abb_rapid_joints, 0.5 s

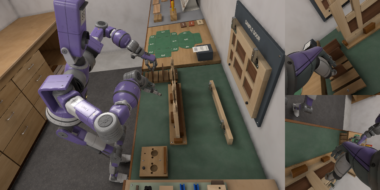R joints 115 43 -87 126 70 -58 -51, 475 -17 180, 72 4 -69, -42 82 -39, 61, tips 14 9 124, 24 84 125, 6 85 125, -10 40 66. L joints 70 95 -61 130 48 -46 55, 421 346 92, 0 0 -100, -100 0 0, 1, tips 15 -37 124, 25 -52 126, 6 -53 124, -10 -40 62. Torso joints 389. Base. Camera 592 -816 908, -18 72 -67, 98 7 -19
T_ROB_R: MoveAbsJ [115.3,42.9,-86.7,126.0,69.8,-58.1,-50.7], vmax, fine, tool0;
T_ROB_R: g_MoveTo 60.9;
T_ROB_R: Set_thumb [14.5,8.6,124.5];
T_ROB_R: Set_index [23.6,84.4,125.1];
T_ROB_R: Set_middle [6.0,84.5,125.5];
T_ROB_R: Set_ring [-9.9,40.3,65.7];
T_ROB_L: MoveAbsJ [70.2,94.7,-61.4,129.9,48.3,-45.7,54.7], vmax, fine, tool0;
T_ROB_L: g_MoveTo 1.1;
T_ROB_L: Set_thumb [15.4,-36.8,123.9];
T_ROB_L: Set_index [24.7,-52.4,125.9];
T_ROB_L: Set_middle [6.3,-53.4,124.5];
T_ROB_L: Set_ring [-9.9,-40.4,61.5];
Set_torso [389.5];
Set_base [0.0,0.0,0.0];

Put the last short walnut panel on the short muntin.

T_ROB_R: MoveAbsJ [115.2,42.9,-86.8,125.9,69.8,-58.1,-50.8], vmax, fine, tool0;
T_ROB_R: g_MoveTo 61.1;
T_ROB_R: Set_thumb [14.5,8.7,124.5];
T_ROB_R: Set_index [23.6,84.6,125.1];
T_ROB_R: Set_middle [5.9,84.4,125.5];
T_ROB_R: Set_ring [-9.9,40.7,65.4];
T_ROB_L: MoveAbsJ [76.6,96.8,-49.2,132.3,66.7,-57.3,45.7], vmax, fine, tool0;
T_ROB_L: g_MoveTo 0.4;
T_ROB_L: Set_thumb [17.1,-53.5,117.7];
T_ROB_L: Set_index [21.6,-42.6,121.9];
T_ROB_L: Set_middle [5.4,-46.6,120.7];
T_ROB_L: Set_ring [-9.9,-40.9,58.3];
